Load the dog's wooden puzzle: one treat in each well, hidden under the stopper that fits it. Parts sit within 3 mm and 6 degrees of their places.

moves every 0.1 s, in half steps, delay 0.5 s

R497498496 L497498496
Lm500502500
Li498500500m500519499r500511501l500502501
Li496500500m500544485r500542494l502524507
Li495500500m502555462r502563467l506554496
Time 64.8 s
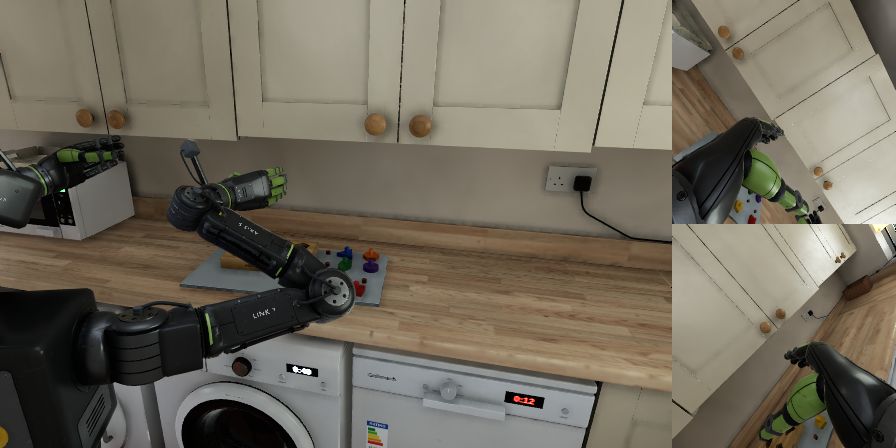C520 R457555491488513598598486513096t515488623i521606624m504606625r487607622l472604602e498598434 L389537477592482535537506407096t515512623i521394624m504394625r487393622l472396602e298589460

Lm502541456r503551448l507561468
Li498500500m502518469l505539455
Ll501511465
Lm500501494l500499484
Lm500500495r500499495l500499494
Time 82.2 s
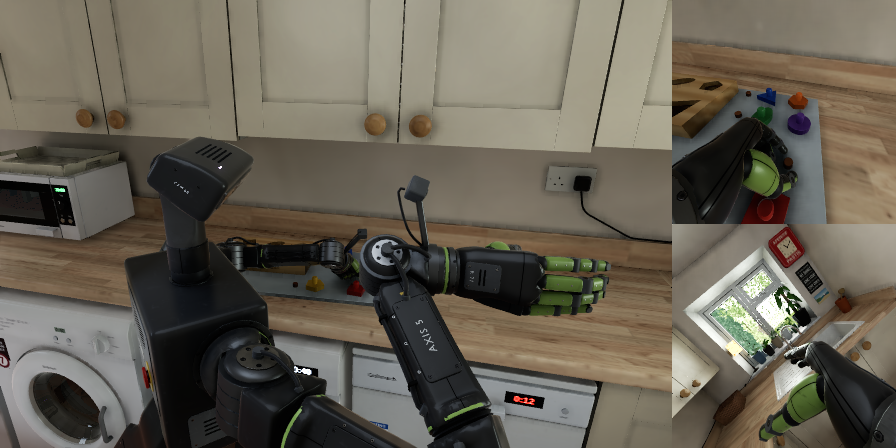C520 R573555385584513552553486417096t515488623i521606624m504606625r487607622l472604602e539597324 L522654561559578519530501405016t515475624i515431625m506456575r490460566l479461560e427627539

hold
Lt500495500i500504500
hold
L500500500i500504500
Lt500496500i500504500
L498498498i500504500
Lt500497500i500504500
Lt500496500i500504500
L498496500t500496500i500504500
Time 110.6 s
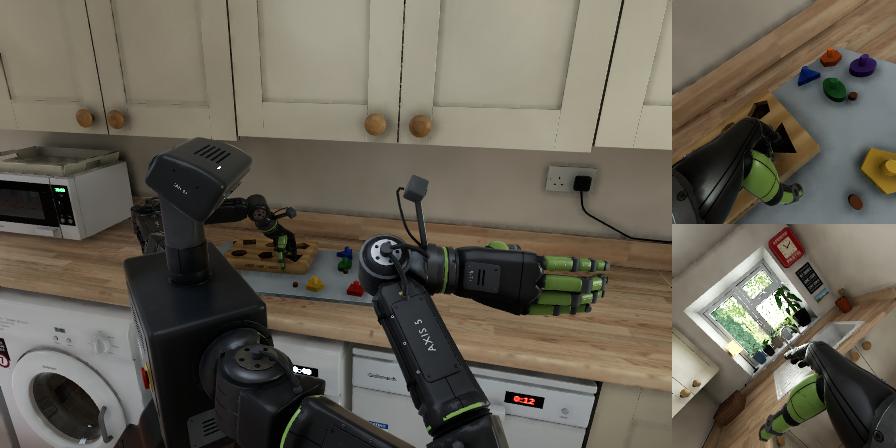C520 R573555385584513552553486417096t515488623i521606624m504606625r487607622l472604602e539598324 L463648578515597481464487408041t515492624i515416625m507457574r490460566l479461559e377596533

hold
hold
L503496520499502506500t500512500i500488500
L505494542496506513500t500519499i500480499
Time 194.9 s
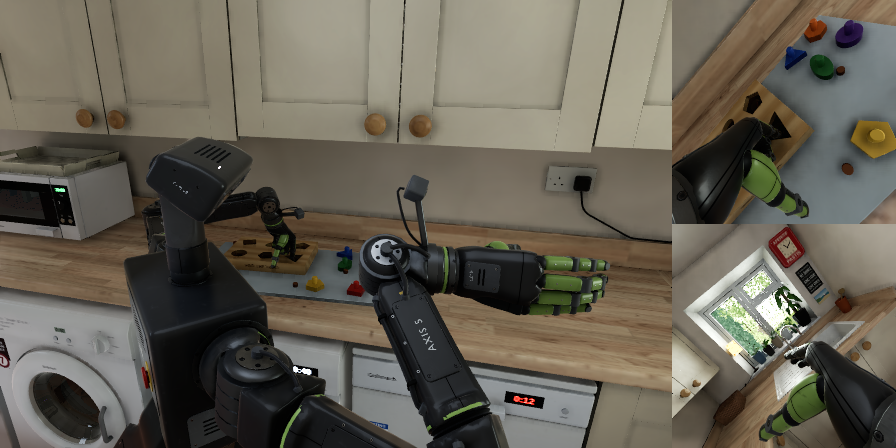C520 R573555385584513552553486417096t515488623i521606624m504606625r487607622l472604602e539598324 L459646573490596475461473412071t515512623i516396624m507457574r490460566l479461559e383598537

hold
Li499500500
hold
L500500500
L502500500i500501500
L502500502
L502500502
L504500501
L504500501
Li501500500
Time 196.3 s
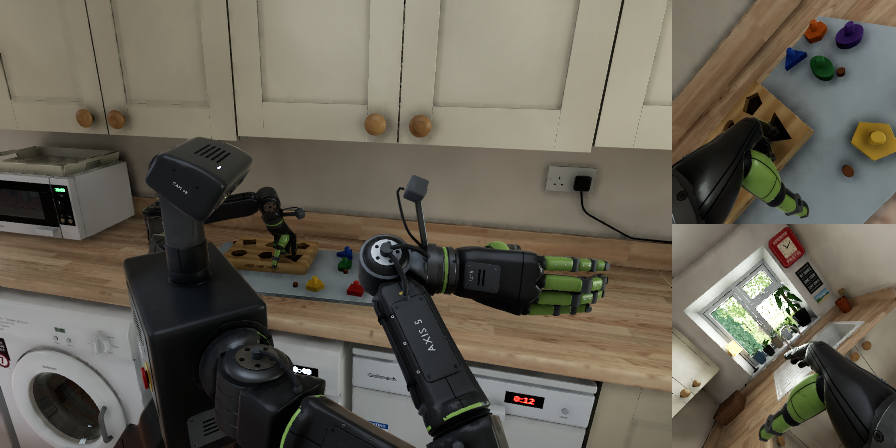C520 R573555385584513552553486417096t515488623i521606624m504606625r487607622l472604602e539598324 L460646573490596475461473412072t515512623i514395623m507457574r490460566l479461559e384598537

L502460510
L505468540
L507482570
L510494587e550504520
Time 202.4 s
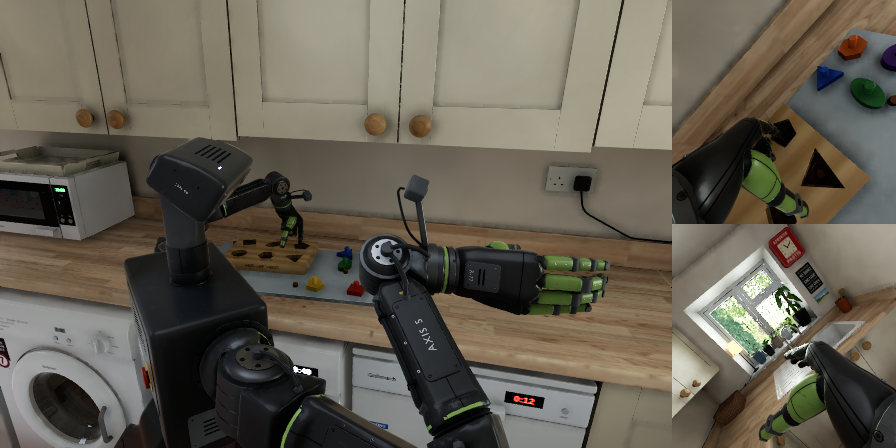C520 R573555385584513552553486417096t515488623i521606624m504606625r487607622l472604602e539598324 L463641598490596475461473412072t515512623i515395623m507457574r490460566l479461559e399600543

L501502496
L502502498
L502502498
L500502498
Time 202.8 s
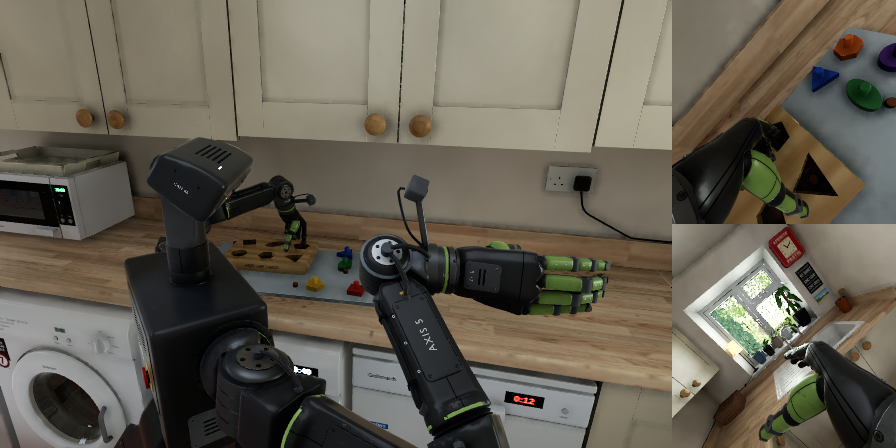C520 R573555385584513552553486417096t515488623i521606624m504606625r487607622l472604602e539598324 L466644597490596475461473412072t515512623i515395623m507457574r490460566l479461559e401601543

L499502496
hold
L500500498
hold
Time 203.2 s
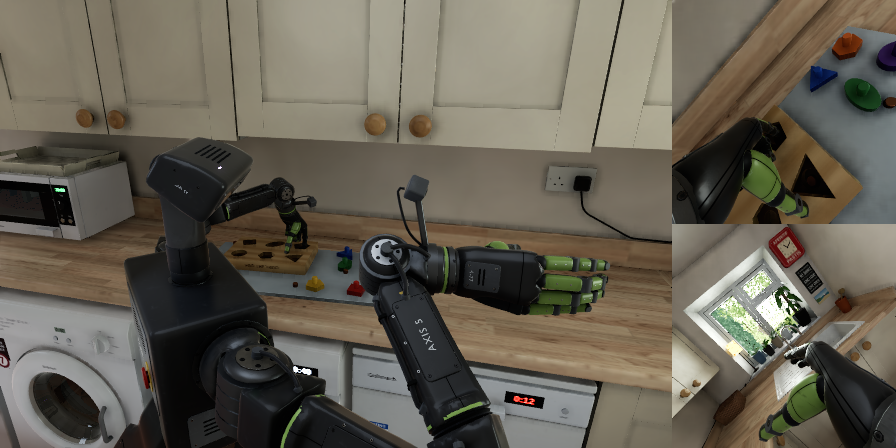C520 R573555385584513552553486417096t515488623i521606624m504606625r487607622l472604602e539598324 L467645597490596475461473412072t515512623i515394623m507457574r490460566l479461559e401601543

hold
Li501502501
Li501503501
Li502505501
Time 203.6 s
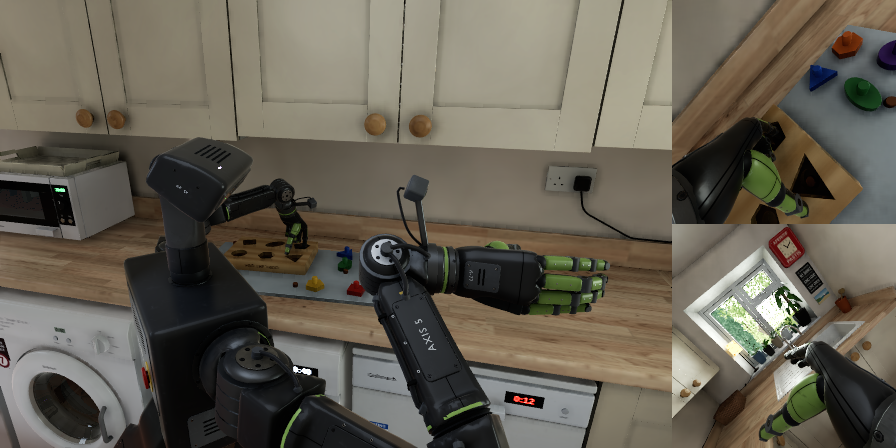C520 R573555385584513552553486417096t515488623i521606624m504606625r487607622l472604602e539598324 L467646597490596475461473412072t515512623i515394623m507457574r490460566l479461559e401601543

Li502506502
Li502506502
Li502506502
Li502507502
Li502507502
Li502507502
Li502507502
Li502507502
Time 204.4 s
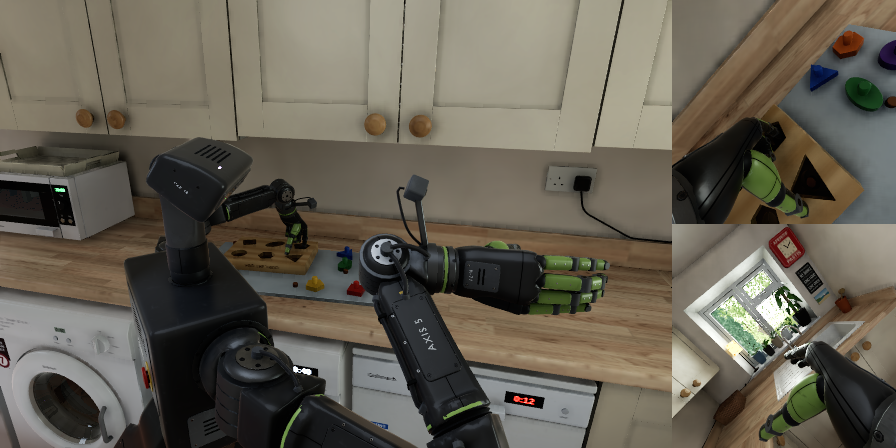C520 R573555385584513552553486417096t515488623i521606624m504606625r487607622l472604602e539598324 L467646597490596475461473412070t515512623i515398624m507457574r490460566l479461559e401601543

Li502507502
hold
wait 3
Li502506501
Li502505501
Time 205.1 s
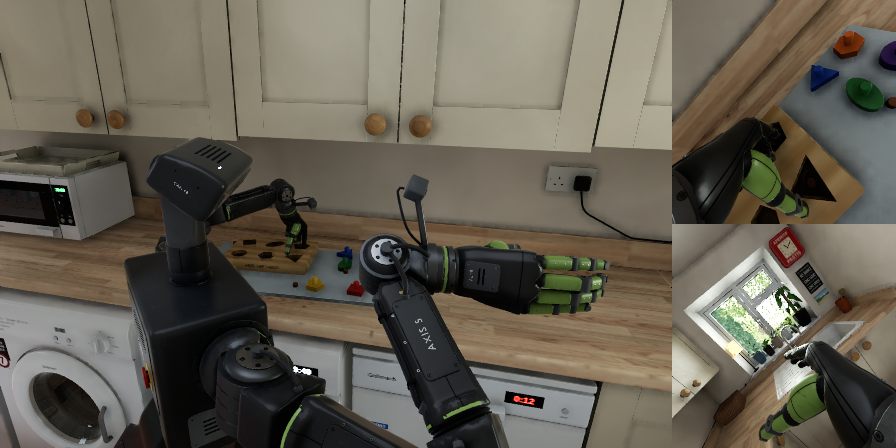C520 R573555385584513552553486417096t515488623i521606624m504606625r487607622l472604602e539598324 L467646597490596475461473412068t515513623i515401626m507457574r490460566l479461559e401601543

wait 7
L499492496
L497484496
L495478497
L492478499
L487478504i499492498
L481480507i498489497
L485486505i498490497
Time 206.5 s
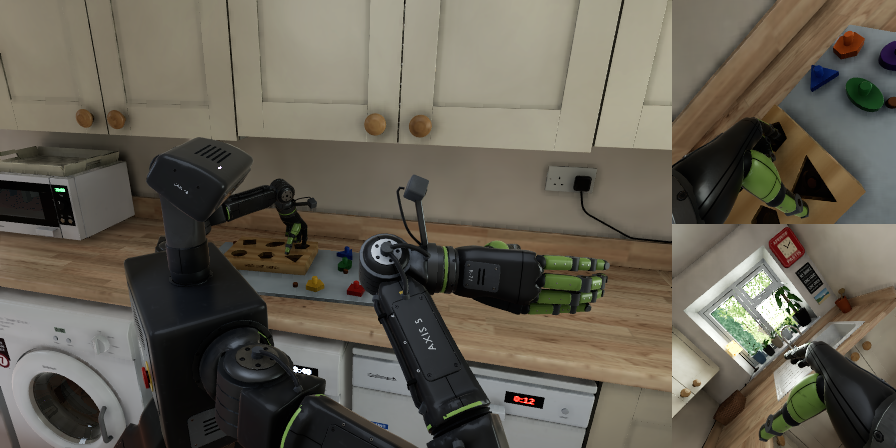C520 R573555385584513552553486417096t515488623i521606624m504606625r487607622l472604602e539598324 L467646597490596475461473412068t515513623i516402626m507457574r490460566l479461559e401601543

hold
hold
Li500499500
hold
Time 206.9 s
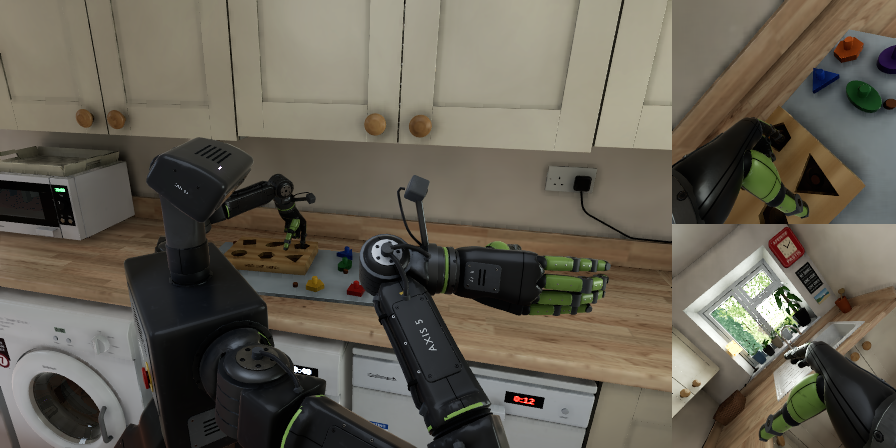C520 R573555385584513552553486417096t515488623i521606624m504606625r487607622l472604602e539598324 L465642598490596475461473412067t515513623i517405626m507457574r490460566l479461559e401600543

hold
hold
hold
hold
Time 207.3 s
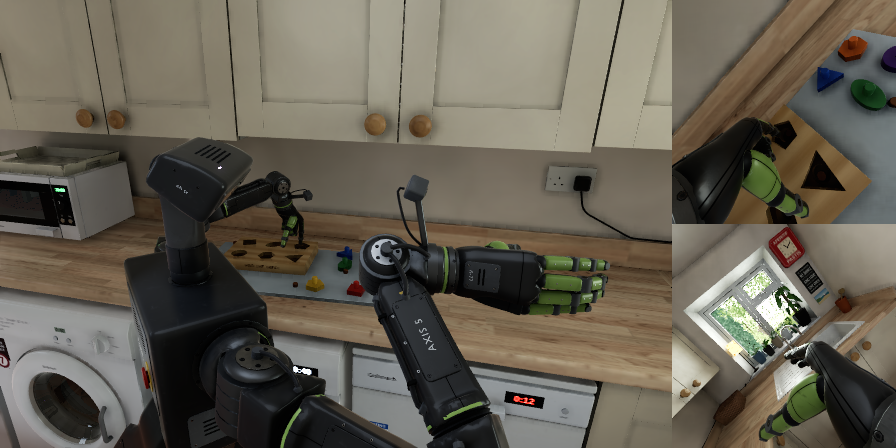C520 R573555385584513552553486417096t515488623i521606624m504606625r487607622l472604602e539598324 L463641599490596475461473412072t515513623i515395623m507457574r490460566l479461559e400600543

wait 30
L511508494
L520518489
L516520489
L507518495
L502514498
L498510498
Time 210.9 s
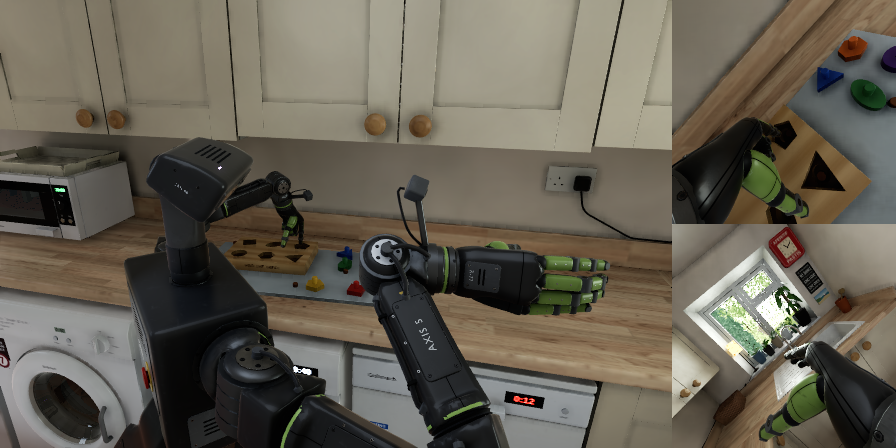C520 R573555385584513552553486417096t515488623i521606624m504606625r487607622l472604602e539598324 L464641599490596475461473412072t515512623i515394624m507457574r490460566l479461559e400600543

L494510499
L492510501i501500500
L492510501
L490510502
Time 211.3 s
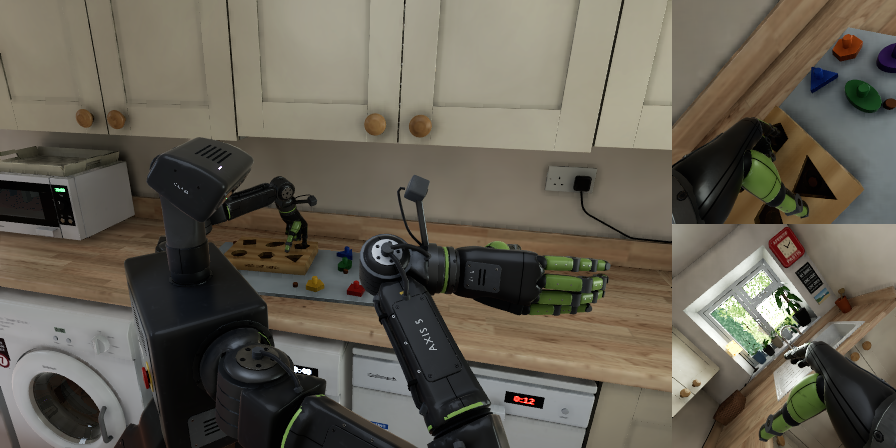C520 R573555385584513552553486417096t515488623i521606624m504606625r487607622l472604602e539598324 L467645597490596475461473412072t515512623i515394624m507457574r490460566l479461559e402601543

L488510502
L488510502
L488510502i498501500
L488508502
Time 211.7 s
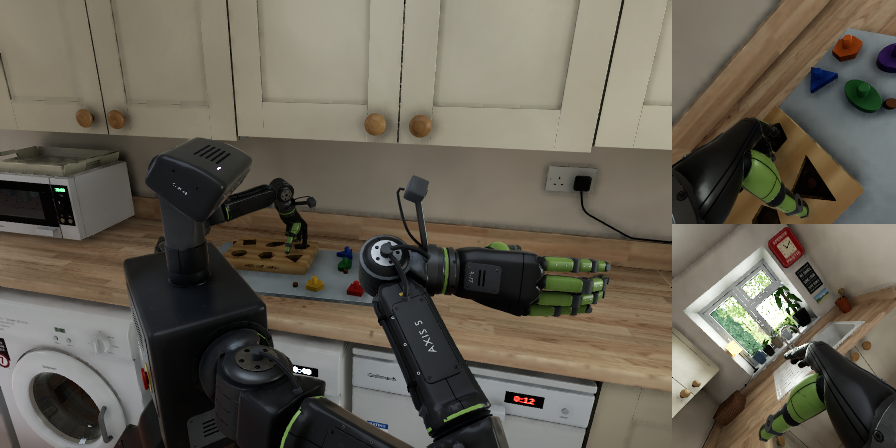C520 R573555385584513552553486417096t515488623i521606624m504606625r487607622l472604602e539598324 L467645597491597476461475412072t515512623i515394624m507457574r490460566l479461559e401601543

Li497502500
hold
L498490498
L497480496
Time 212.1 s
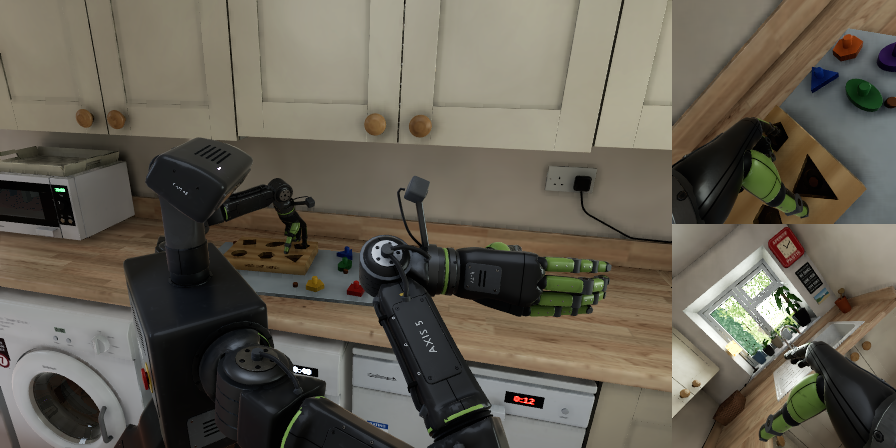C520 R573555384584513552553486417096t515488623i521606624m504606625r487607622l472604602e539598324 L466645597492597477460475412072t515512623i517393623m507457574r490460566l479461559e400601543

L495470497i501500500
L489468498
L490476500
hold
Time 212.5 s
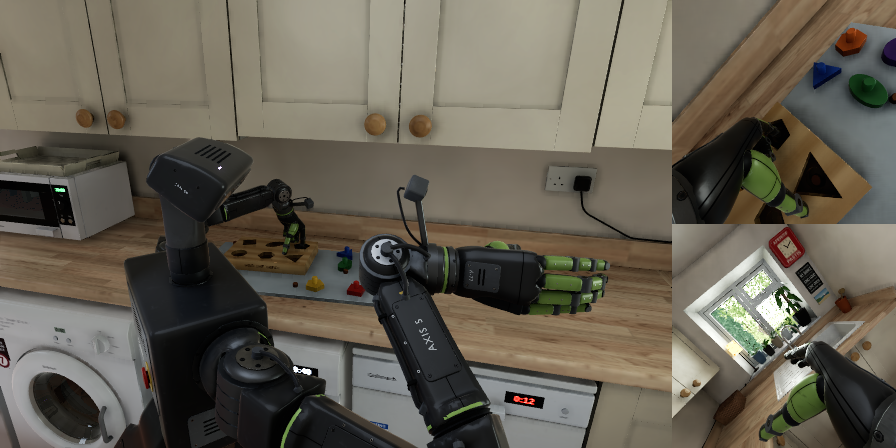C520 R573555385584513552553486417096t515488623i521606624m504606625r487607622l472604602e539598324 L465647598491596475461474412072t515512623i515394623m507457574r490460566l479461559e400601543

hold
hold
hold
hold
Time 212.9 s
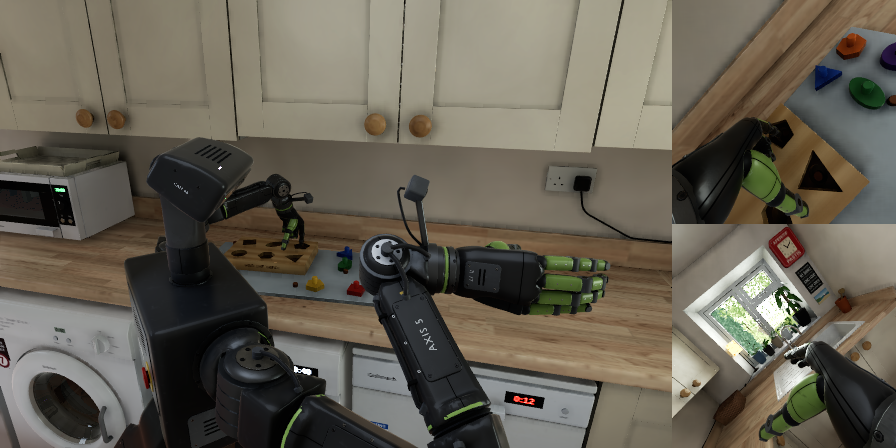C520 R573555385584513552553486417096t515488623i521606624m504606625r487607622l472604602e539598324 L464642598490596475461473412072t515512623i515395623m507457574r490460566l479461559e400601543

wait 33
L511508494
L523518492
L519520493
L508518497
L502514498
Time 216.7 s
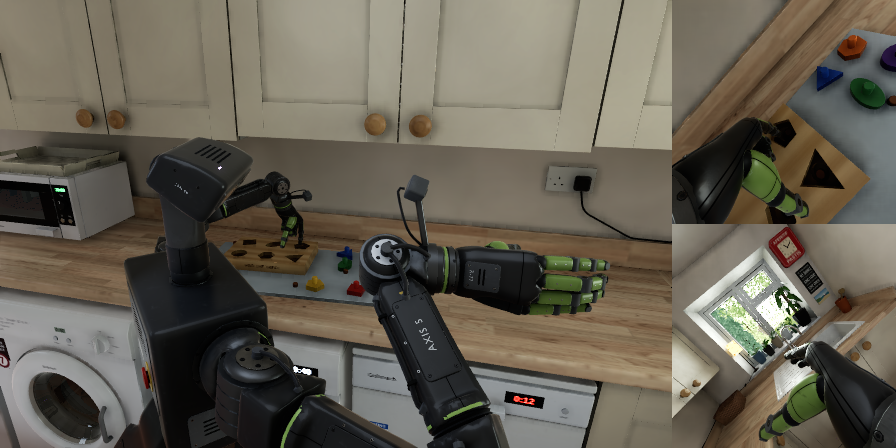C520 R573555385584513552553486417096t515488623i521606624m504606625r487607622l472604602e539598324 L463641598490596475461473412072t515512623i516395623m507457574r490460566l479461559e400600543

L500510498
L500508498i500499500
L500508498
L498508498
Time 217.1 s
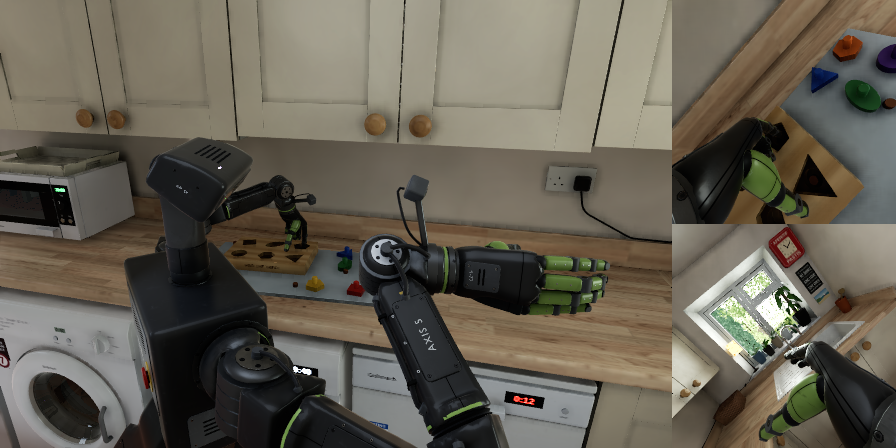C520 R573555385584513552553486417096t515488623i521606624m504606625r487607622l472604602e539598324 L467644597490596475461473412072t515512623i516395623m507457574r490460566l479461559e401601543

L494508501
Li502499499
L492508501
Li501499500
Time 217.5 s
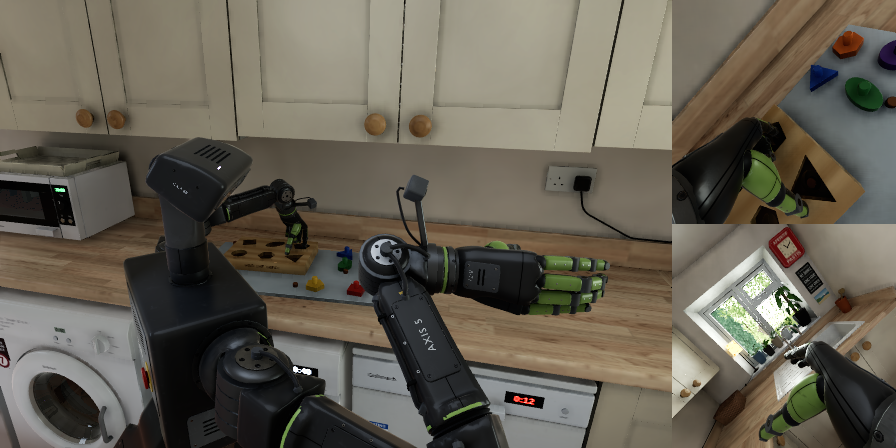C520 R573555385584513552553486417096t515488623i521606624m504606625r487607622l472604602e539598324 L467647597491596475461474412071t515512623i515395623m507457574r490460566l479461559e401602543

Li501501501
Li500504501
Li500505501
Li500506502
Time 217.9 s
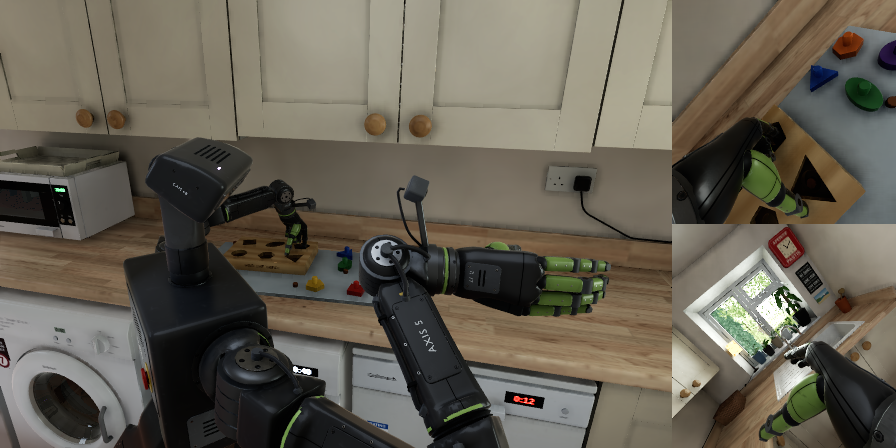C520 R573555385584513552553486417096t515488623i521606624m504606625r487607622l472604602e539598324 L467647597491597476461475412071t515512623i515396624m507457574r490460566l479461559e401602543

Li500507502
Li500509502
Li500509502
Li500510503
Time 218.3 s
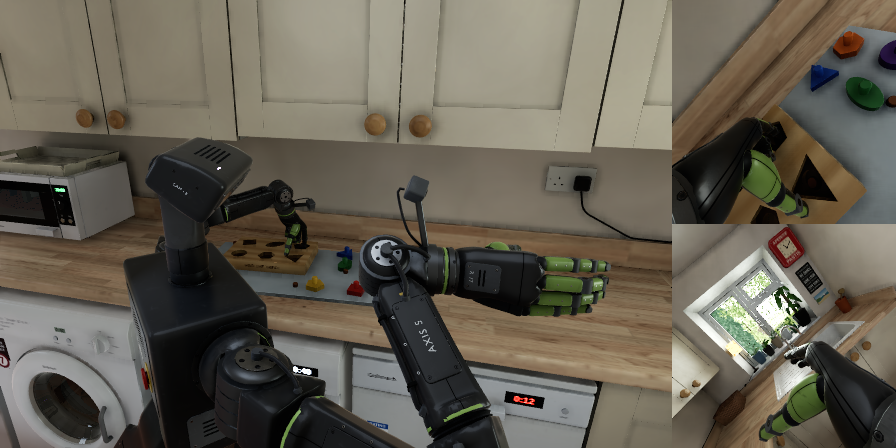C520 R573555385584513552553486417096t515488623i521606624m504606625r487607622l472604602e539598324 L466647597491597476461475412071t515512623i516396624m507457574r490460566l479461559e400602543

Li500510503
hold
hold
Li500506501
Li500505501
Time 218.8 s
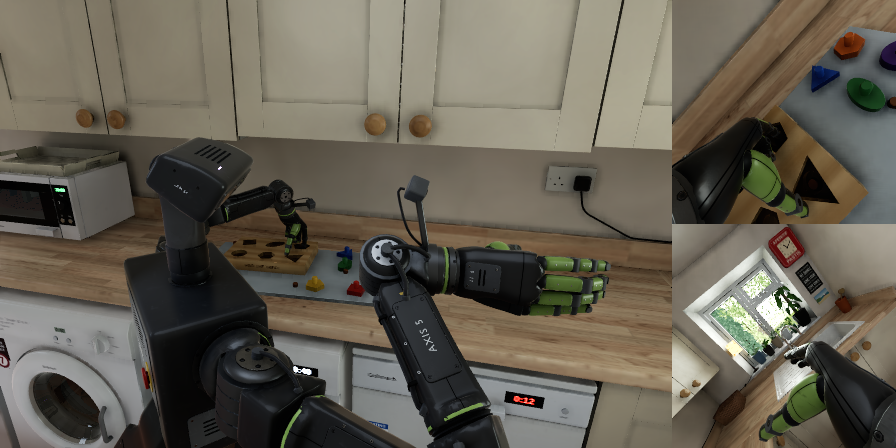C520 R573555385584513552553486417096t515488623i521606624m504606625r487607622l472604602e539598324 L466647598492597477461475411069t515512623i516399625m507457574r490460566l479461559e400602543

hold
Li500504500
L493508497i500503500
L491508497
hold
L491508497
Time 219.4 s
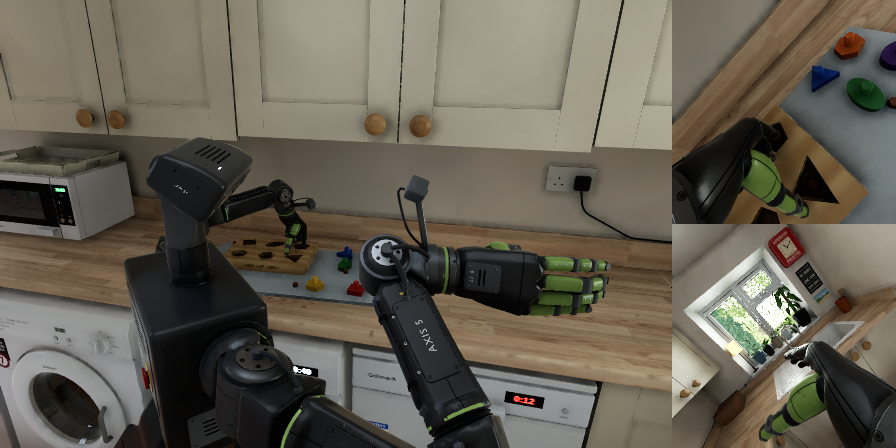C520 R573555385584513552553486417096t515488623i521606624m504606625r487607622l472604602e539598324 L466647598492597477461475411068t515513623i515402626m507457574r490460566l479461559e400602543

L490508500i500504501
L490508500i500505501
hold
Li499505501
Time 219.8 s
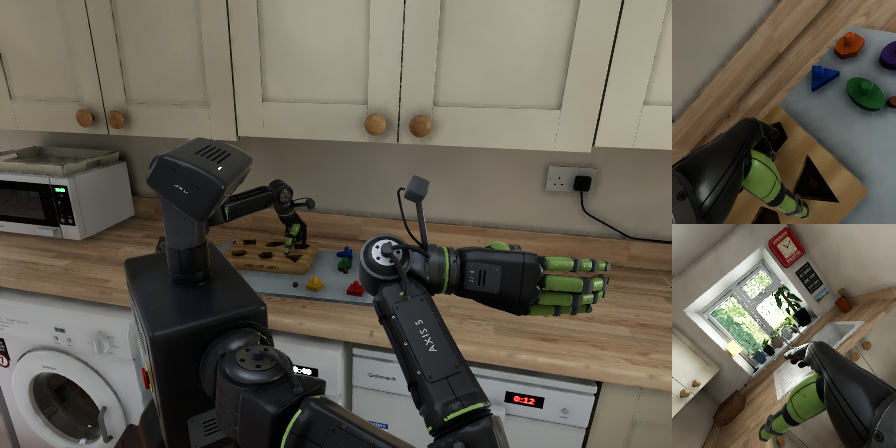C520 R573555385584513552553486417096t515488623i521606624m504606625r487607622l472604602e539598324 L466647598491597477460475412068t515513623i516402625m507457574r490460566l479461559e400602543

L491508497i499505501
Li499505501
hold
Li499505501
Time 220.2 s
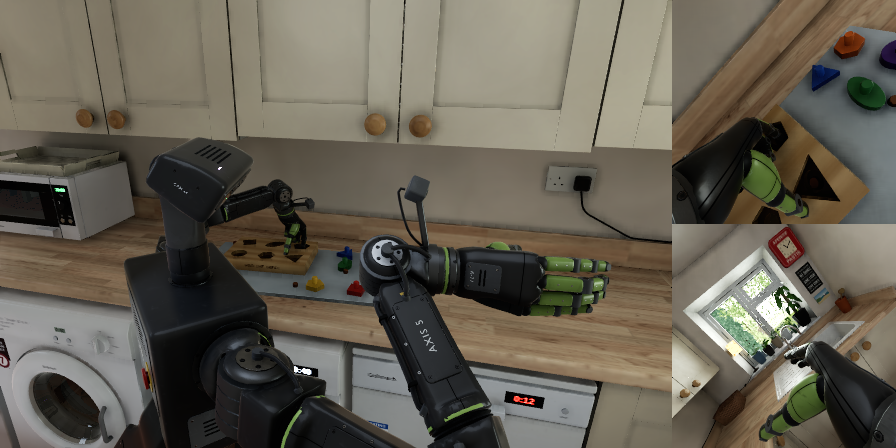C520 R573555385584513552553486417096t515488623i521606624m504606625r487607622l472604602e539598324 L466647598491597477460475412068t515513623i516402626m507457574r490460566l479461559e400602543

hold
hold
Li499503500
hold
Li499502500
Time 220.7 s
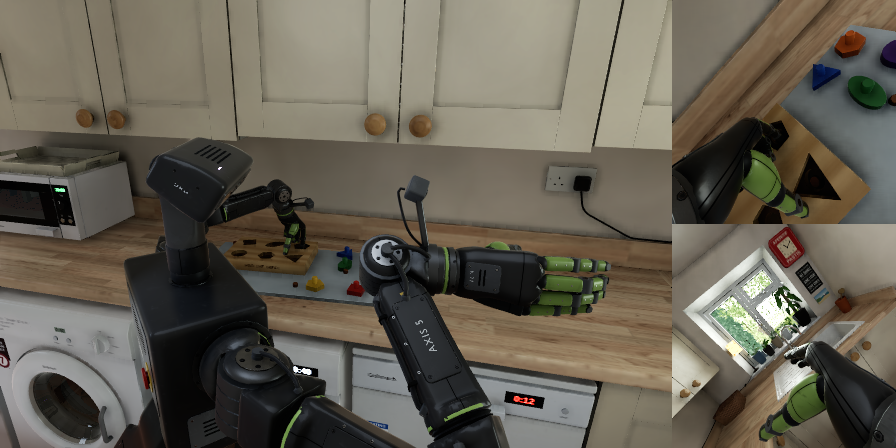C520 R573555385584513552553486417096t515488623i521606624m504606625r487607622l472604602e539598324 L465647598491597477460475412067t515513623i516405626m507457574r490460566l479461559e399602543

hold
hold
Li500502501
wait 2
Li500501500
hold
Li500499500
Li500499500
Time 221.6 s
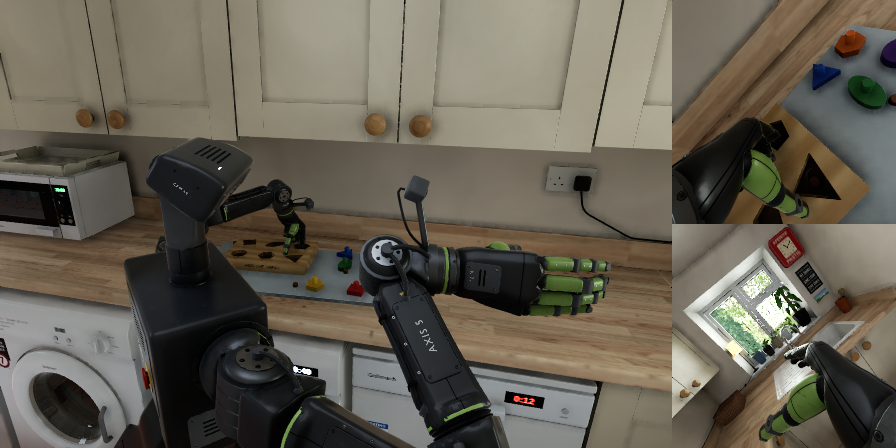C520 R573555385584513552553486417096t515488623i521606624m504606625r487607622l472604602e539598324 L465647598491597476460475412067t515513623i515405626m507457574r490460566l479461559e399602543

hold
Li500498499
Li500497499
Li500496499
Li500496499
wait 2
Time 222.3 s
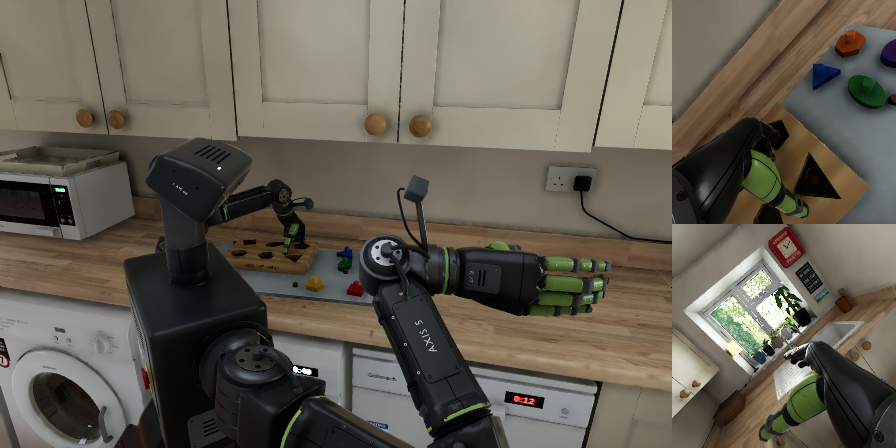C520 R573555385584513552553486417096t515488623i521606624m504606625r487607622l472604602e539598324 L465647598491597476460475412067t515513623i515404626m507457574r490460566l479461559e399602543

Li500496499
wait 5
L498508502
L498506502
L500504502
L500502502
hold
hold
hold
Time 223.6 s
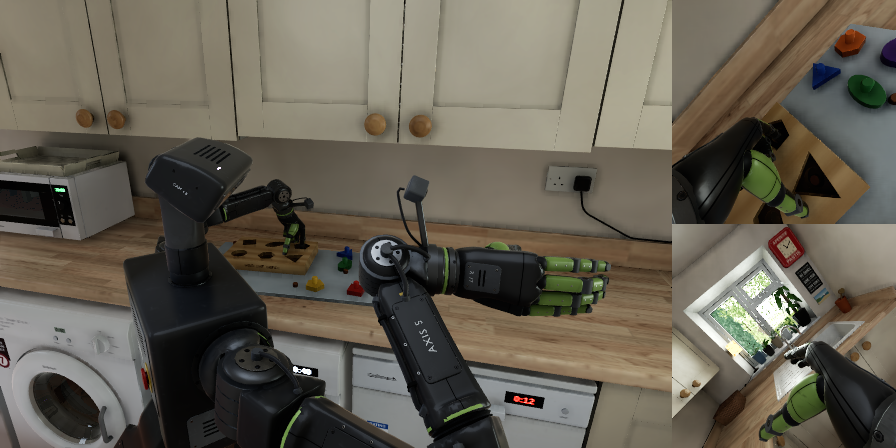C520 R573555385584513552553486417096t515488623i521606624m504606625r487607622l472604602e539598324 L465647598491597476461475412068t515513623i516403626m507457574r490460566l479461559e399602543

Li500498499
hold
hold
Li500500501
